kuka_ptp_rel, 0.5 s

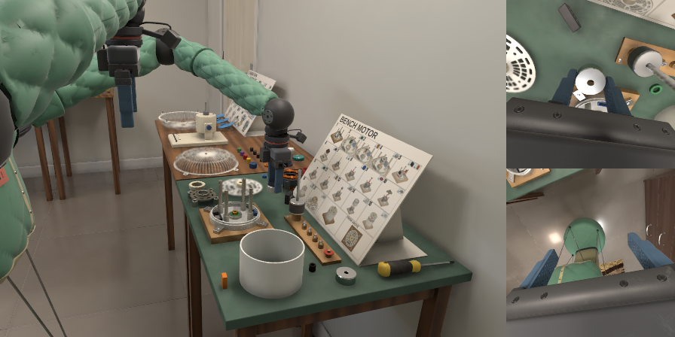R joints 127 54 -86 132 -51 100 -98, 454 -183 369, 0 0 -100, 0 -100 0, 110. L joints 114 29 -119 95 109 -71 63, 821 85 87, 0 0 -100, 9 -100 0, 43. Torso joints 516. Camera 511 -947 540, 21 91 -35, 98 -22 3

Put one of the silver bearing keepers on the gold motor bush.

R: PTP_REL {A1 -0.11, A2 -0.03, A3 -0.07, A4 -0.05, A5 -0.11, A6 -0.03, A7 -0.06}
L: PTP_REL {A1 5.93, A2 0.35, A3 2.75, A4 9.13, A5 3.10, A6 -2.07, A7 8.02}
L: GRIP(33.3)
